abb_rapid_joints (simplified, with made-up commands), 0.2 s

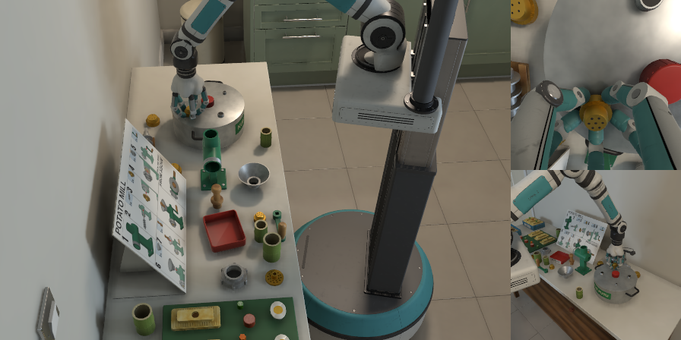R joints -2 51 94 0 35 -151, 624 23 116, 0 0 -100, -90 45 0, 32, tips 0 -24 147, 23 -8 147, 14 19 147, -14 19 147, -23 -7 147. Torso joints 835. Base. Camera 154 1493 1380, 12 -70 -71, -98 -18 1
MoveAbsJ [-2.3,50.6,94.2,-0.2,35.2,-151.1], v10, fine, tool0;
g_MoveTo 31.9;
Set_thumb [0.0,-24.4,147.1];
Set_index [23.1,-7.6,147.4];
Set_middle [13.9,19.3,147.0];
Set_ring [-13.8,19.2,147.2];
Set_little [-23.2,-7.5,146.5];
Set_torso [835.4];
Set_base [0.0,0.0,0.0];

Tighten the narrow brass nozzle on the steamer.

MoveAbsJ [-2.2,50.6,94.2,0.2,35.3,-134.5], v10, fine, tool0;
g_MoveTo 17.2;
Set_thumb [0.0,-23.0,146.7];
Set_index [20.7,-6.8,147.0];
Set_middle [12.1,17.1,146.7];
Set_ring [-13.4,17.8,146.7];
Set_little [-20.3,-6.1,146.4];
Set_base [-0.1,0.2,0.0];
